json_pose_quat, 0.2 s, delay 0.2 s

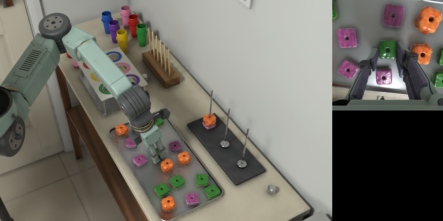R 638 -23 28, 23 8 -97, 31 -95 0, 35. Base. Camera 421 -857 1049, 21 68 -70, 95 -30 -1
{"arm": {"position": [0.638, -0.023, 0.028], "rotation": [0.020, -0.981, -0.154, -0.119], "gripper": 0.035}, "base": [0.000, 0.000, 0.000]}

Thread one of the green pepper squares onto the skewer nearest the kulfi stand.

{"arm": {"position": [0.639, -0.022, 0.039], "gripper": 0.032}}
